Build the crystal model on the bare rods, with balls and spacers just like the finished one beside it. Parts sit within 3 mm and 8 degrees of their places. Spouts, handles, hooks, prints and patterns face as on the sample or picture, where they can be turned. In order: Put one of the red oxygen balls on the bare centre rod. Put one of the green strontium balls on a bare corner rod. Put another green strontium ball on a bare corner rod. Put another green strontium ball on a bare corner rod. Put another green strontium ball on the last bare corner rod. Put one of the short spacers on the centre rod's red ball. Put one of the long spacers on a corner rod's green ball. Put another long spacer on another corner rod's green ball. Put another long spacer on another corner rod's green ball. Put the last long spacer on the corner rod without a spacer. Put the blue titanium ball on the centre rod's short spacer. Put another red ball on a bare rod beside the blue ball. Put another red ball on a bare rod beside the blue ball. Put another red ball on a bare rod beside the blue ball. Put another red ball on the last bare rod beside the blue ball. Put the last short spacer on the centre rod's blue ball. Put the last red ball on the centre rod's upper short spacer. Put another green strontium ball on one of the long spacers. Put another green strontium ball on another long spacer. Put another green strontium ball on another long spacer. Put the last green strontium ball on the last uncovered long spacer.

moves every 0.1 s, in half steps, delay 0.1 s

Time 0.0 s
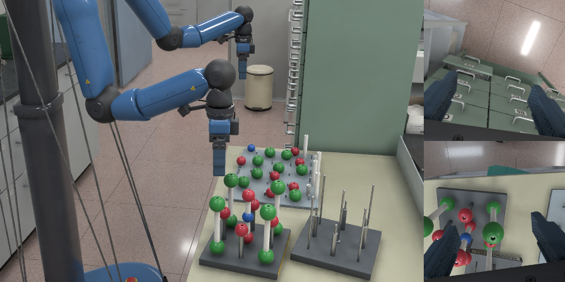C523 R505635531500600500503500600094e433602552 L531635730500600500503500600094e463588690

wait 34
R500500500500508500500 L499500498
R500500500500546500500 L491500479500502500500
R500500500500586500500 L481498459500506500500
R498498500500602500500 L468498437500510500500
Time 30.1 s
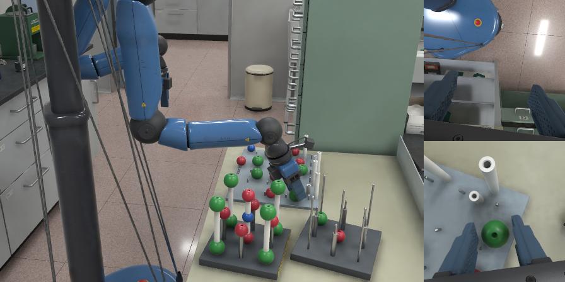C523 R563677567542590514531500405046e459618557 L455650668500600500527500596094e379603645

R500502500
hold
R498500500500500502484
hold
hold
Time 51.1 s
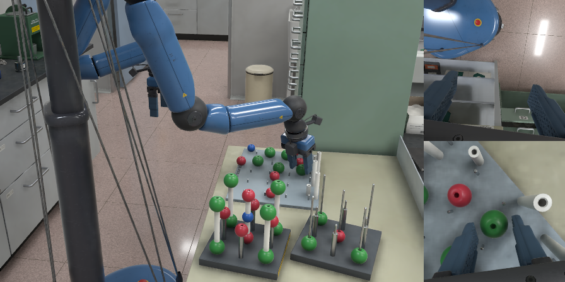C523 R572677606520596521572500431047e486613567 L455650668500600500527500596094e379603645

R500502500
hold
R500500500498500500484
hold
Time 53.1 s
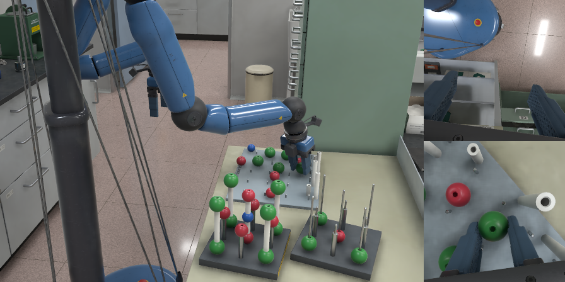C523 R572676606520596520572499431036e485613566 L455650668500600500527500596094e379603645

R508416473
R514412458
R518420441
R522432425
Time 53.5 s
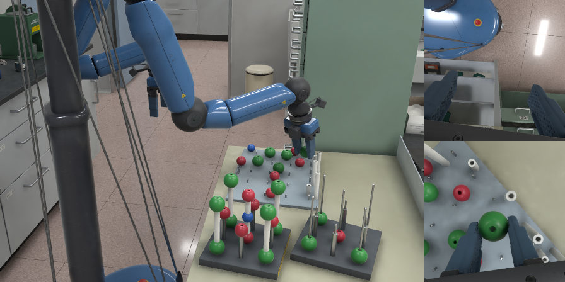C523 R574658600520596520572499431036e486613565 L455650668500600500527500596094e379603645

R526446416
R530458410
R529470404
R529476402500500500500
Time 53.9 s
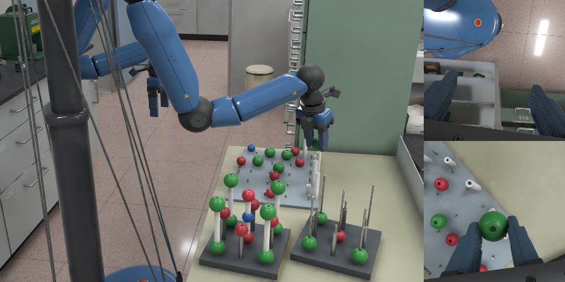C523 R579646582520596520572500431036e491612561 L455650668500600500527500596094e379603645

R529482402
R529486402
R529488402
R530488400
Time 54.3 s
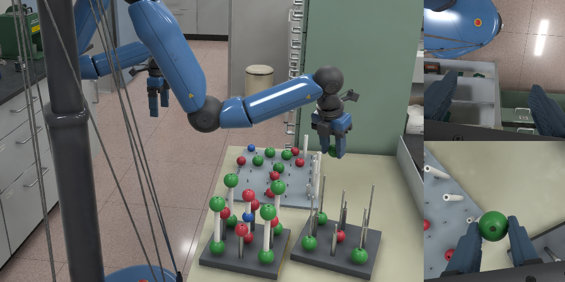C523 R586642560520596521573500431036e498609554 L455650668500600500527500596094e379603645

R530488400
R529490402
R529490404
R528490410
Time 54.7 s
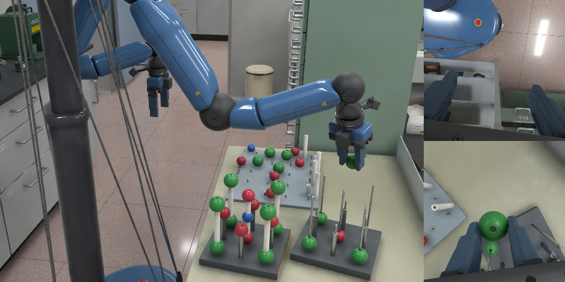C523 R592639538520596521573500431036e506603545 L455650668500600500527500596094e379603645

R522490423
R518492441
R512494460
R507496477
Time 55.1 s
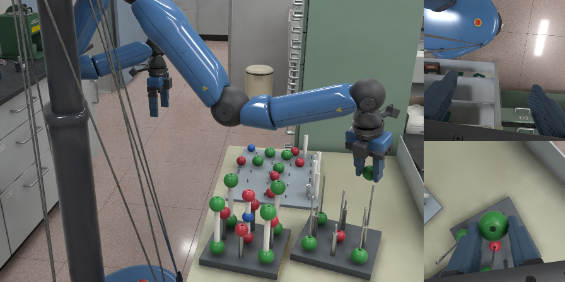C523 R597638521520596521573500431036e513597536 L455650668500600500527500596094e379603645

R502498490
hold
hold
hold
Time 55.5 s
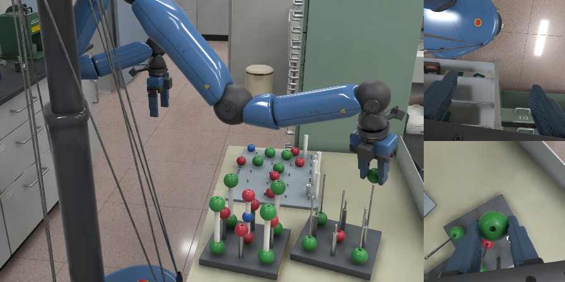C523 R598637517520596520572500431036e514596534 L455650668500600500527500596094e379603645

R501504502
R501510504
R500512502
R500514502
R500522500
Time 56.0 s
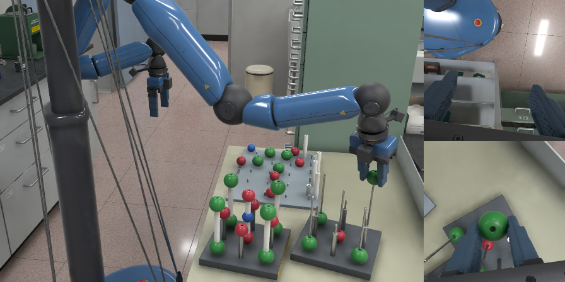C523 R599639518520596521572500431036e514596535 L455650668500600500527500596094e379603645

R500532500
R500550500
R500568500
R500586500
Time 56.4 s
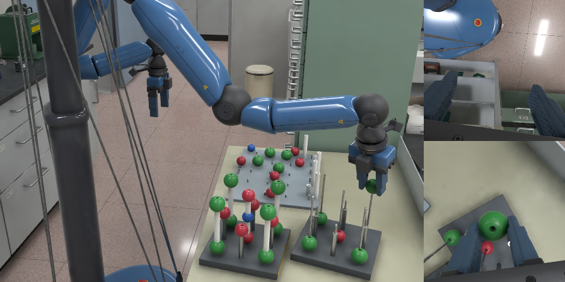C523 R599647518520596521572500431036e513596535 L455650668500600500527500596094e379603645

R500594500
R500588500
R500574500
R500550500
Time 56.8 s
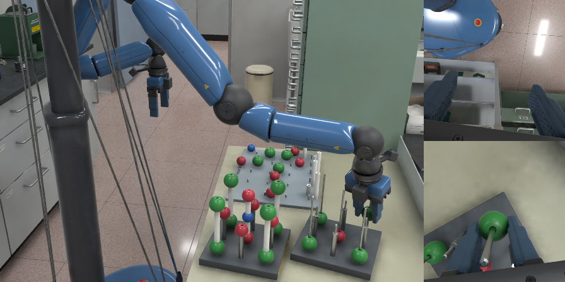C523 R599666518519596521572500431036e514595535 L455650668500600500527500596094e379603645

R500532500500500500511
R500516500
R500504500
hold
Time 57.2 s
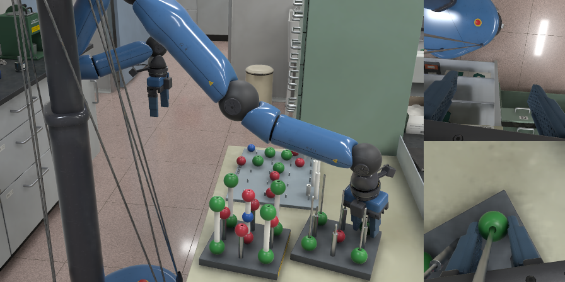C523 R599675518519596521573500431036e517593533 L455650668500600500527500596094e379603645

hold
hold
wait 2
R500486500
R500470500
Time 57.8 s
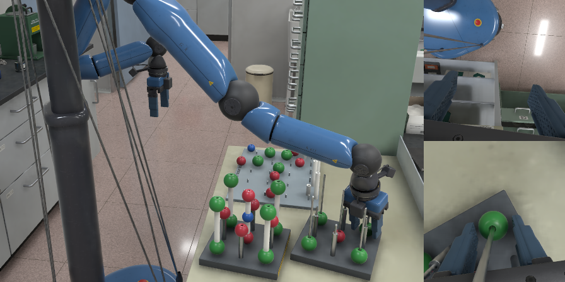C523 R599675518519596521573500431047e517593533 L455650668500600500527500596094e379603645

R500444502
R500420502
R499404504
R498396508502500499500
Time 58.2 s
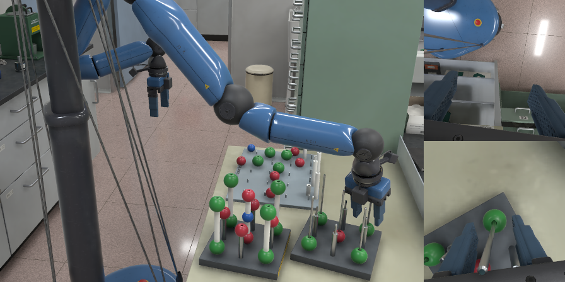C523 R599663518520596521572500431047e513596535 L455650668500600500527500596094e379603645

R497396520
R496398534502500499500
R495410554502500499500
R493426572502500499500
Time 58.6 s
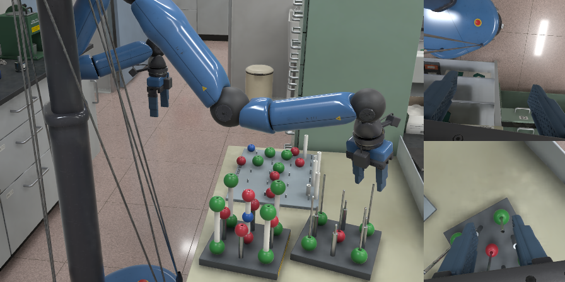C523 R598640522521595521572499431047e512598537 L455650668500600500527500596094e379603645

R491450590504500499500
R490474602505500497500
R489498606
R489514606504498499500
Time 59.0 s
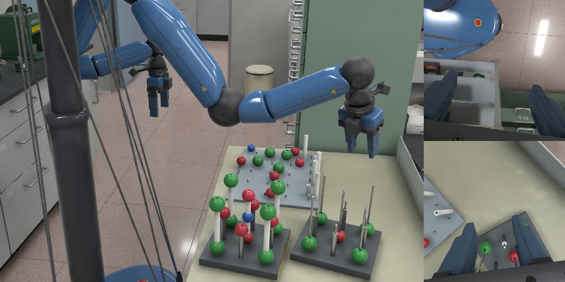C523 R596629541523594523572499431047e510601544 L455650668500600500527500596094e379603645

R490526604505498497500
R490534602505500497500
R491540601505500497500
R491544599503500497476
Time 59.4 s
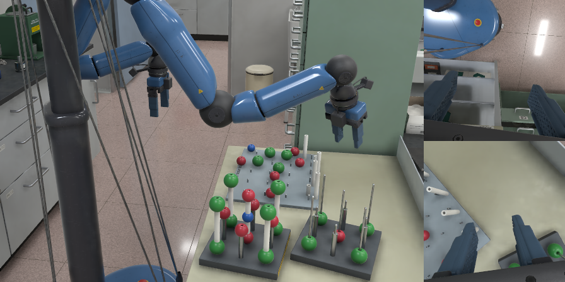C523 R594634564525593526572500431047e504605554 L455650668500600500527500596094e379603645

R489546598503500497500
R489546596505500497500
R489546596505500497500
R491546599503500497500
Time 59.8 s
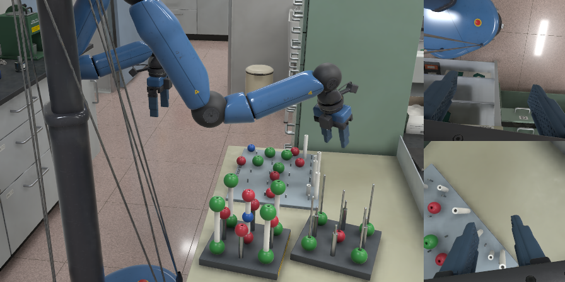C523 R592644586527592528572500431037e499608561 L455650668500600500527500596094e379603645

R489546596503500497500
R489546596503500497500
R490546594503500497500
R492548586
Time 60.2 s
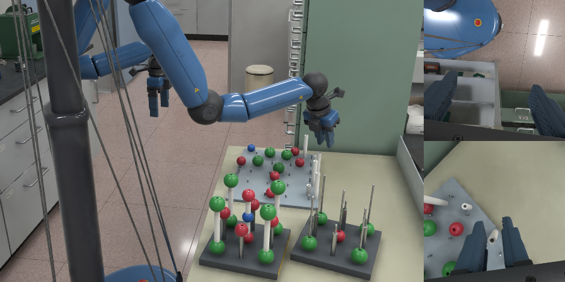C523 R590655608529591530572500431023e496609568 L455650668500600500527500596094e379603645

R493548566502500499500
R495544546
R498534524502500499500
R500522508
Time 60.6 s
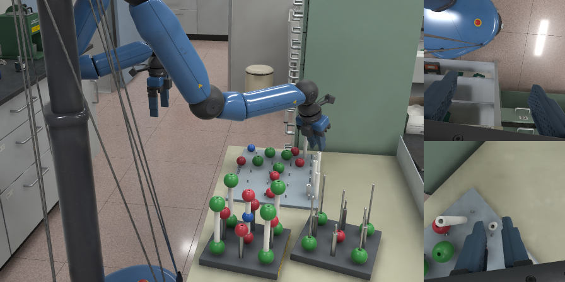C523 R588665624530590531572500431023e497607574 L455650668500600500527500596094e379603645

R500512502
hold
hold
hold
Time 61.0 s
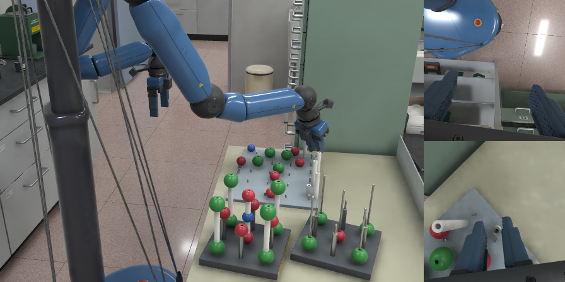C523 R588669625530590532572500431023e498607574 L455650668500600500527500596094e379603645

R500508500
R500518498
R500524498
R500528500
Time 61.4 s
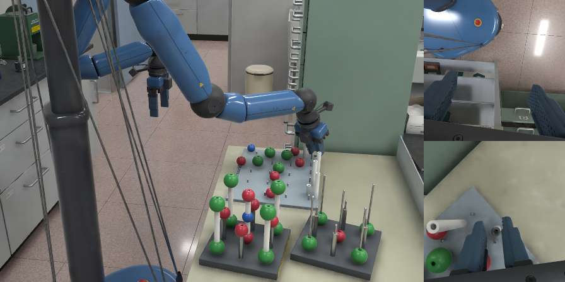C523 R588671625530590532572500431023e498607574 L455650668500600500527500596094e379603645

R500522500
R500510500
hold
R498500500
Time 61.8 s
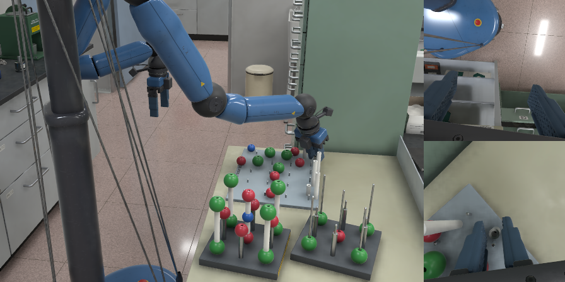C523 R588675625530590532572500431023e499606575 L455650668500600500527500596094e379603645

R498500500500500500486
hold
R500500500
hold
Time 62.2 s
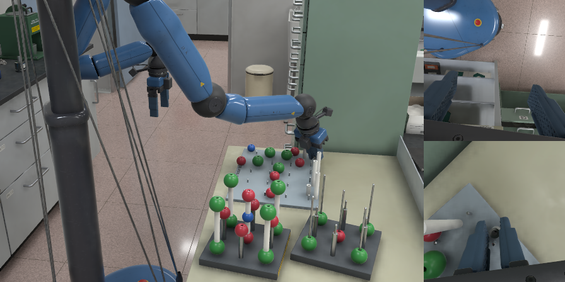C523 R588675625530590532572500431012e499606574 L455650668500600500527500596094e379603645

hold
hold
R500488500500500500497
R500470500
R499444494
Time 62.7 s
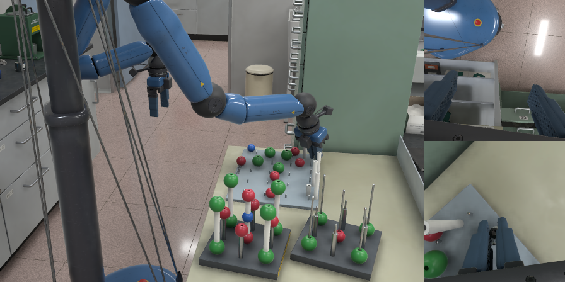C523 R588673625530590532572500431011e498607574 L455650668500600500527500596094e379603645

R499422485
R498414465
R495418441500502500500
R494432421
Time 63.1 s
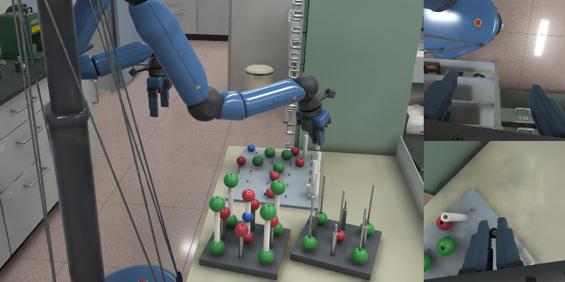C523 R588657619531590532572500431011e496608572 L455650668500600500527500596094e379603645

R494448406
R496462396500502500500
R494474394
R493482391500502502500
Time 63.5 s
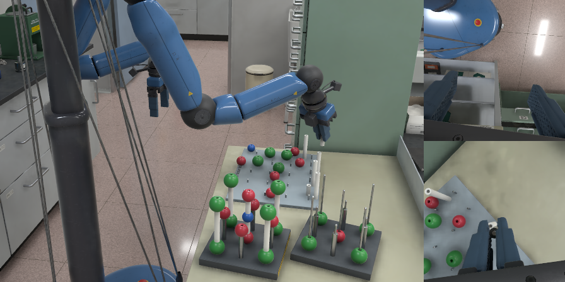C523 R586646598532590531571500430011e492611565 L455650668500600500527500596094e379603645

R493484391
R495484392498502500500
R492486393
R492486393500502500500
